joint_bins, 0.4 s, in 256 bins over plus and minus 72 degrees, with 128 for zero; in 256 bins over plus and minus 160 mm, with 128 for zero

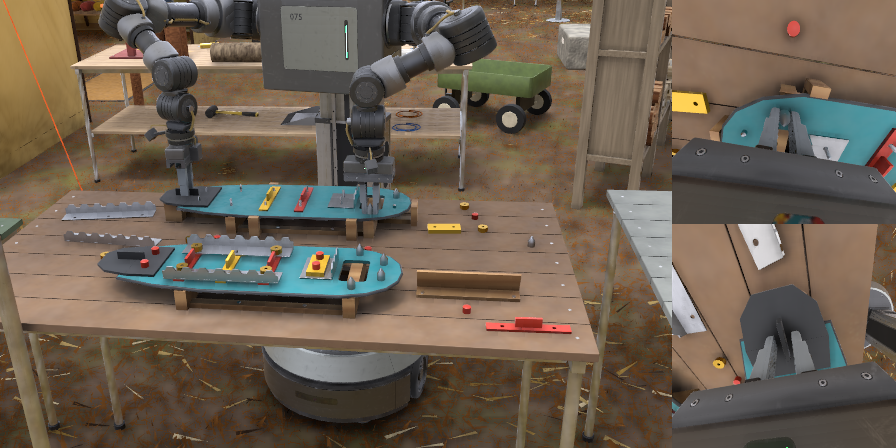R joints 103 25 -126 104 -58 4 -116, 508 -218 74, 0 0 -100, -98 -22 0, 22. L joints 98 33 -119 111 -65 -2 -6, 475 251 64, -1 0 -100, 15 -99 -1, 15. Torso joints 732. Base. Camera 1978 754 734, -85 -33 -41, -35 94 -3

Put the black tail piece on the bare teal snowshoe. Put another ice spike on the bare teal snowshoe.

128 128 128 128 128 128 128 51 128 128 128 128 128 128 128 57 128 128 128 128
